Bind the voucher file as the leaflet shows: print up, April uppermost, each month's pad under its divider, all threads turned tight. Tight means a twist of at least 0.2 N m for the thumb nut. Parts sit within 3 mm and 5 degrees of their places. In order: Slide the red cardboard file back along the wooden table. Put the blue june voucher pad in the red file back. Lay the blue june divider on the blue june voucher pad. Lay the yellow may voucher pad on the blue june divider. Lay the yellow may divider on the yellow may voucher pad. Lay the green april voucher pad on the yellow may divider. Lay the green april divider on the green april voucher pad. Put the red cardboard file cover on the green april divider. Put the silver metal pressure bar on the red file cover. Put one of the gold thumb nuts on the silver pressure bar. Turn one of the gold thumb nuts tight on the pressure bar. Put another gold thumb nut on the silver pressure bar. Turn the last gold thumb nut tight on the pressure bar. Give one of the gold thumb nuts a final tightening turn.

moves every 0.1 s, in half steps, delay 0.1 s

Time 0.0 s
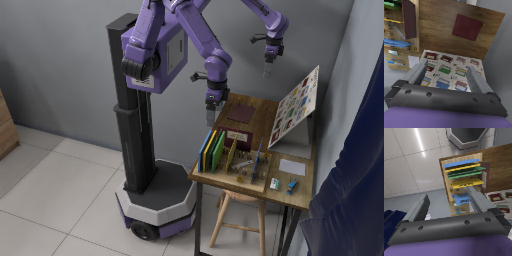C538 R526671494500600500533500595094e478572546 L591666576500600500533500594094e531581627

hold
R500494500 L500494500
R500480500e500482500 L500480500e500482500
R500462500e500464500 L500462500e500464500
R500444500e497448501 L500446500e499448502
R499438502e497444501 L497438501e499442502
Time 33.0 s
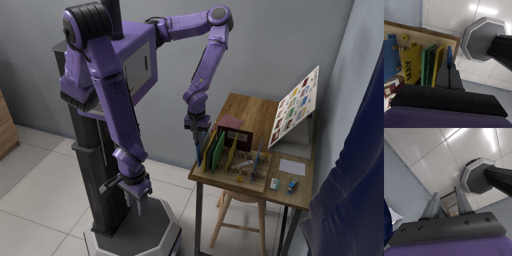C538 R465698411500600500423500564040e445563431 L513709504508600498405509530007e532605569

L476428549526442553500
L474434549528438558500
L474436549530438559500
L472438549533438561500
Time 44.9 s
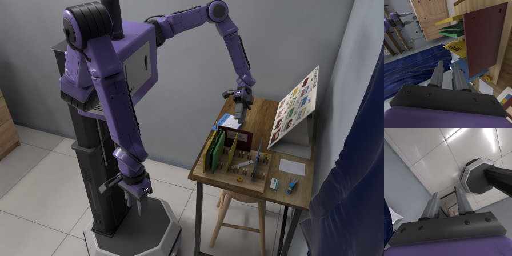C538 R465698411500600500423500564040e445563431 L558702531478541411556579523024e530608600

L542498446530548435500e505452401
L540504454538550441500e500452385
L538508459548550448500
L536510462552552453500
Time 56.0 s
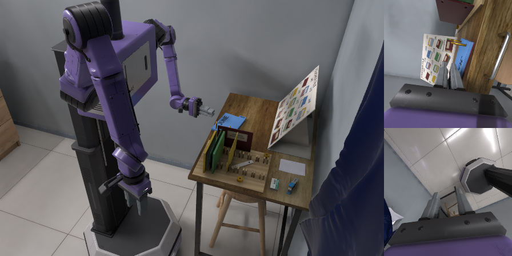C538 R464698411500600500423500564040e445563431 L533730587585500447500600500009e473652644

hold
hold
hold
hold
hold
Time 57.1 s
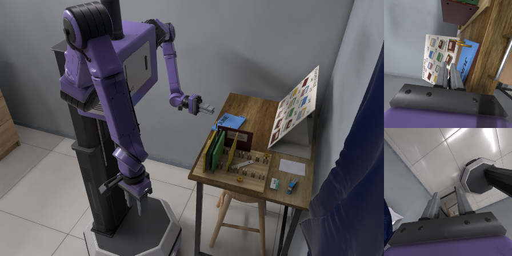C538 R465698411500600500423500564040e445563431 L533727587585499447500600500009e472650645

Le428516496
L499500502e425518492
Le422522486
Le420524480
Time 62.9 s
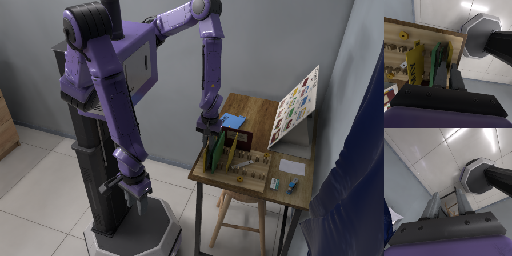C538 R465698411500600500423500564040e445563431 L522716505499600501406499533012e517588545

L500514500e498508487
L500512500e498506490
L500508500e498504495
Le499502497
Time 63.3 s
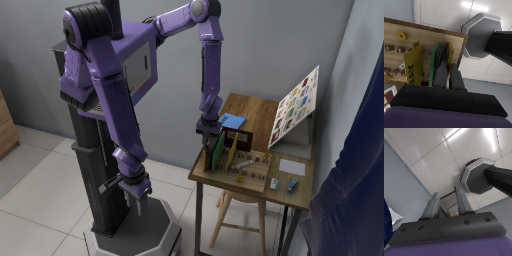C538 R464698411500600500423500564040e445563431 L523718504499600501406499533012e516589543

hold
hold
L500498500501500498487
hold
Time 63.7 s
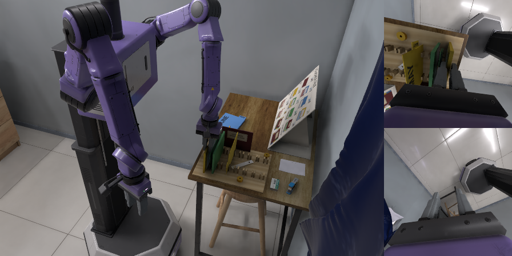C538 R464698411500600500423500564040e445563431 L522718504499600501406499533012e516589543

hold
hold
L499500502
hold
hold
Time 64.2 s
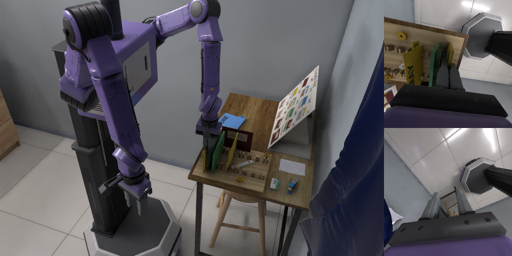C538 R464698411500600500423500564040e445563431 L523718504500600501406500533007e515589542

L500480500
L500458500500500500500e485468515
L500426500e468442522
L500400500e453424529
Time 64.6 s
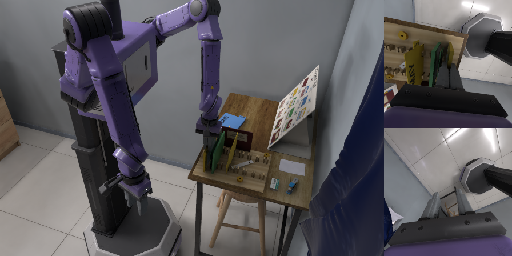C538 R465698411500600500423500564040e445563431 L522716504500600501406500533007e515587543

L500374500e440410541
L504358500498500499500e439410560
L528360503488502496500
L557374508473506490500
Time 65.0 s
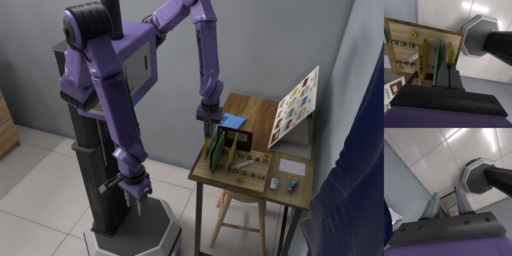C538 R464698411500600500423500564040e445563431 L523698504501600500406501533007e506574549

L599410514457508484500
L633444523442510476500
L648474540440508468500
L650490559441506462500
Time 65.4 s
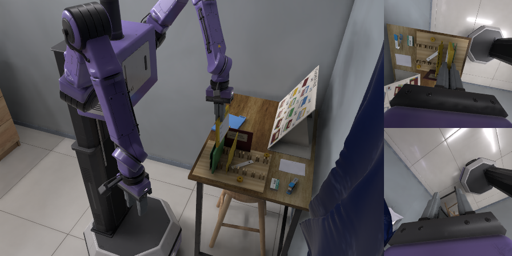C538 R464698410500600500423500564040e445563431 L536681506508598480408514535007e506567569

L639502578446504458500
L628510595450504453500
L614520610456502452500
L598532622462500448500e516580628
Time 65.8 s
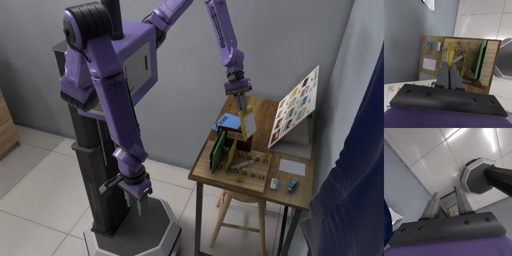C538 R465698410500600500423500564040e445563431 L559680516526583450415544529007e512574591

L577546632468496449500
L555556636475494448500
L533564638480492449500
L513572638484492449500e489604594
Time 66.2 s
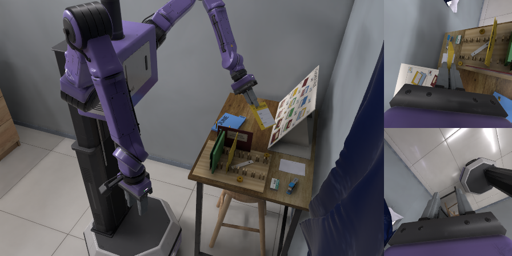C538 R465698411500600500423500564040e445563431 L573686536547561436431571517007e514587612

L490580635486490450500e477614594
L467586627490488451500e466626590
L444590615493486453500e444638593
L427588599495486454500
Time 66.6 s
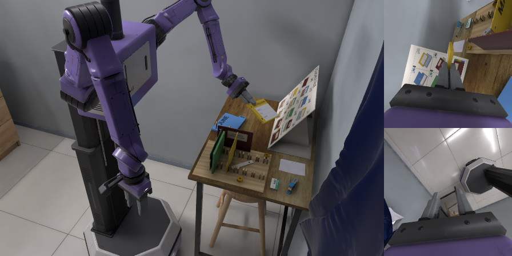C538 R465698411500600500423500564040e445563431 L574699558564539434454588508007e511605628

Re501500503 L420576578496486460500e416632573
Re501500503 L422562563498486465500e448596538
L427552552500488470500e498558499
L420550539502488471500e548546464
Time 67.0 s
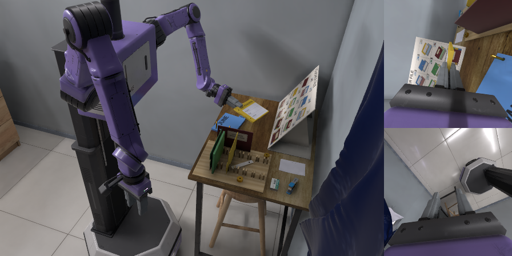C538 R464697411500600500423500564040e445563431 L562712571576521438475597502007e500626640

L406550527500486470500e565566446
L400552517497484471500e554586445
L405554513497484476500
L427552509498488483500
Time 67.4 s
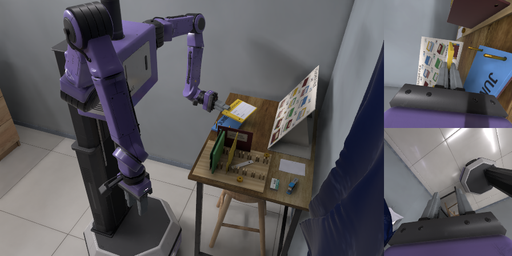C538 R465698411500600500423500564040e445563431 L549719577582507444492600502007e508635634

L453550507498492490500
L477538501
L491522500
hold
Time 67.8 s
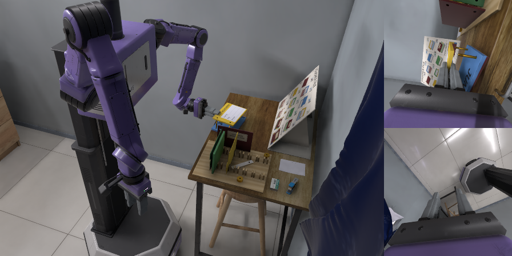C538 R464697411500600500423500564040e445563431 L539727578586500448500600500007e511648627

hold
hold
hold
L500500500
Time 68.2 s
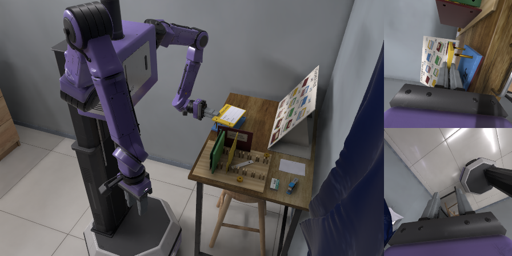C538 R465698411500600500423500564040e445563431 L539728578586500449500600500007e511649627

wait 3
L500500500
L500502500
L500506500
L500510500
L500514500
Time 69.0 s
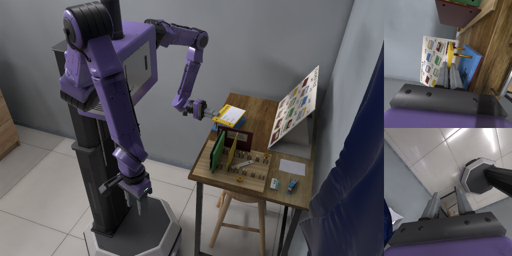C538 R465698411500600500423500564040e445563431 L539729578586500449500600500007e511649626

L500516500
L500516500
L500514500
L500514500
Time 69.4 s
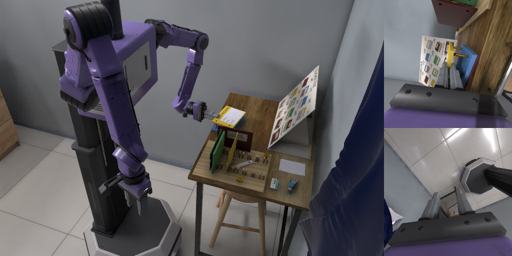C538 R465698411500600500423500564040e445563431 L539731578586500448500600500007e511651625

L498512499
hold
hold
L500502500
